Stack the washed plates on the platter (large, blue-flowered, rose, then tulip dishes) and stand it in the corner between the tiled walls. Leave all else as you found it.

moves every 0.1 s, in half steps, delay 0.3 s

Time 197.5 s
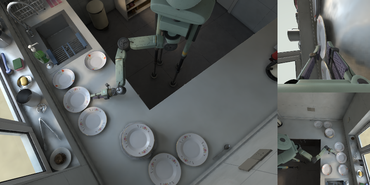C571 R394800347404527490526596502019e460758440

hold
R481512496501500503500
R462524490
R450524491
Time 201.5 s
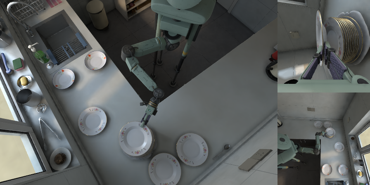C571 R496771284454535419517594531004e470738407

hold
R500498500496500503500
hold
R500504500
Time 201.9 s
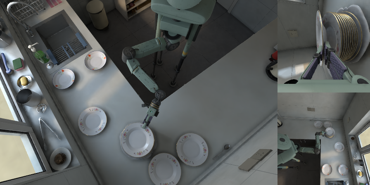C571 R498773283454535418517594531004e471740404

R501516498
R499522497
R501518498
R500510500
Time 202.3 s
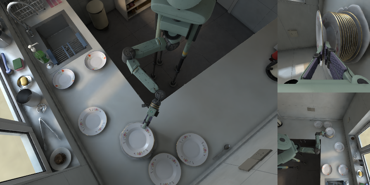C571 R498774283454535418517594530004e471740404

R499504502
R499502502500500500514
R500500500500500500511
hold
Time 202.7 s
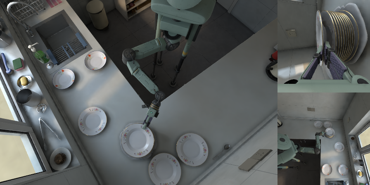C571 R498778282454535418517594530004e471743403

hold
R498498499506500497506
R495496497520500488500
R496494495530500483500
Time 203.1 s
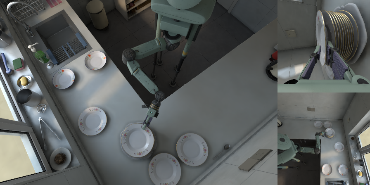C571 R498778282454535418517594531017e471743403

R497496496534500480500
R499498497534500480500e516468484
R499498497534500480500
R505498503527500485500
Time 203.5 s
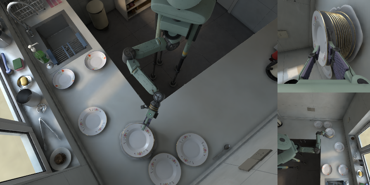C571 R497778282459554427526584547024e473738402

R508498514514500492500
R512496523
R514494528e496486516
R520496534
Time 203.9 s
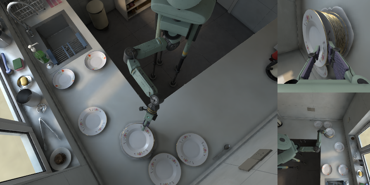C571 R498778282465570438534571562024e475734399

R528494548
R510492560499502502496
R474494568498504503500
R432500560494508506500e472494574
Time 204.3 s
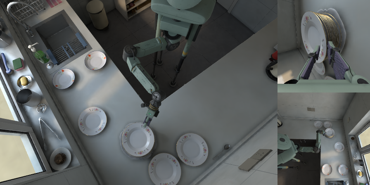C571 R502776290465570438534571561023e474732404

R402506539491510509500e474504570
R389512523488514509500e477514561
R384516515486516513500
R383518517484520516500
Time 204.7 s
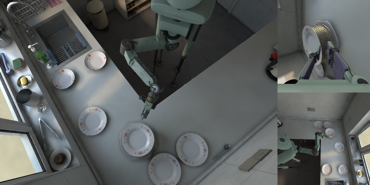C571 R490776302459566436534575556019e468731418

R385520521481520517500
R388524529481522517500e485534544
R392526538480522519500e487534543
R396530547480522519500e488546542
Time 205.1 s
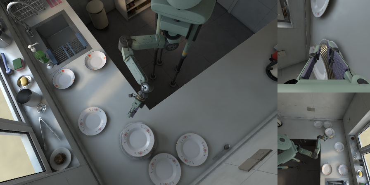C571 R469779305447556436533583545020e465735425

R403538554479522518500e488556546
R408544554481520517500e491560545
R413554550485516515500e494558543
R426556534490512510500e497550526
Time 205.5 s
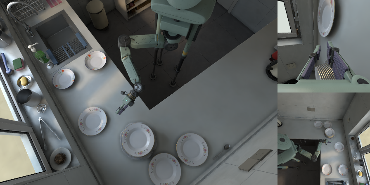C571 R444786314430537439527593525019e461746436

R447552514
R469536501
R487520499
hold
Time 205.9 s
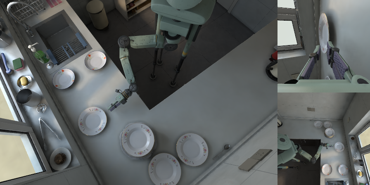C571 R429796321422527443521596516019e461755442

hold
hold
hold
hold
R503500499
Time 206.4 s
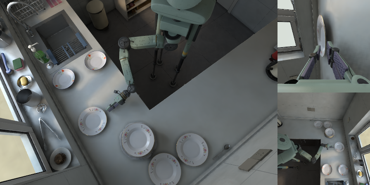C571 R427799321422526443521596516019e461759442

hold
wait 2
R478512486497502501500
R457524471496502503500
R451526465
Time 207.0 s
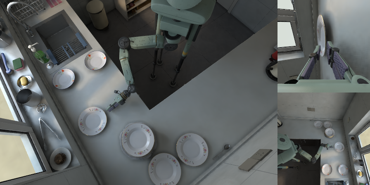C571 R427799321422526443521596516019e461759442

R456516468
R467504477e502500476
R477502485500498500481e501494482
R488500493e500496496
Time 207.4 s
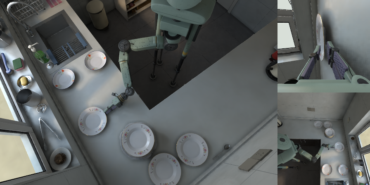C571 R420803316421525444520597514019e461763437

hold
R500496500
R500492500
R504472497
